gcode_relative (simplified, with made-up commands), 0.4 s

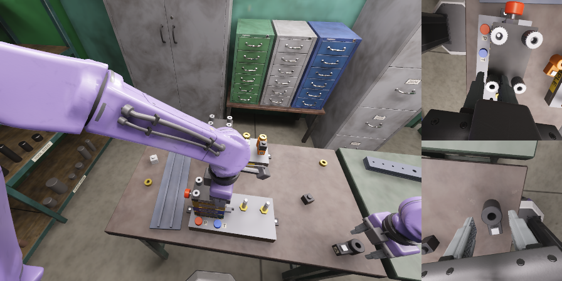R 288 -440 76, 0 0 -100, -98 -20 0, 54. L 342 -7 197, -1 0 -100, 99 -13 -1, 26. Base. Camera 129 6 670, 67 5 -74, 8 -100 0

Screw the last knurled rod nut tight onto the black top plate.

T2 G91 G1 X-0.1 Y-0.2 Z0.5 A0.2 B-0.1 C14.7 S26.1
